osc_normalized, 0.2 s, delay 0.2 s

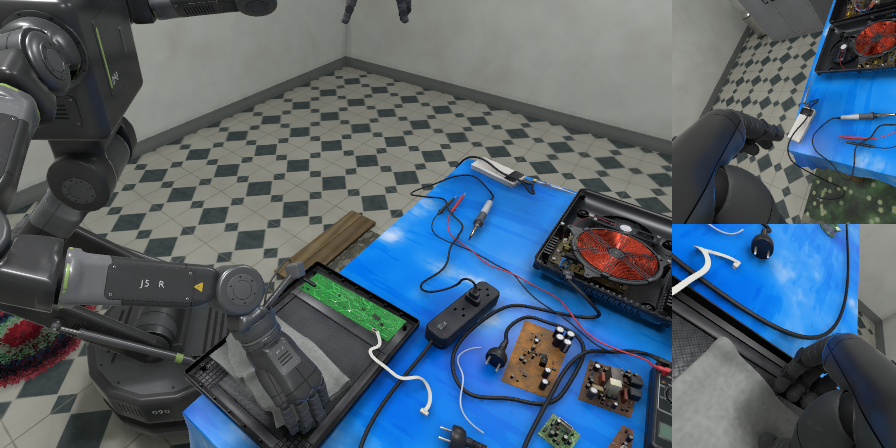R 410 -560 25, 0 -1 -100, 68 -73 0, 37, tips 15 19 124, 21 71 125, 4 70 125, -13 70 121, -28 72 109. L 600 -3 447, -1 0 -100, -100 0 1, 96, tips 15 12 123, 21 -106 124, 4 -106 125, -13 -107 122, -28 -104 102. Camera 428 -914 667, 8 77 -63, 99 -10 0

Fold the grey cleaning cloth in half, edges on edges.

[0.006, 0.000, 0.029, 0.000, 0.000, 0.000, 0.44, -0.002, -0.053, 0.019, 0.005, 0.008, 0.005, 0.000, -0.004, 0.005, 0.000, -0.017, 0.000, -0.001, -0.017, 0.000, 0.000, 0.000, 0.000, 0.000, 0.000, 0.000, -1.00, 0.000, 0.000, 0.000, 0.000, 0.000, 0.000, 0.000, 0.000, 0.000, 0.000, 0.000, 0.000, 0.000, 0.000, 0.000]
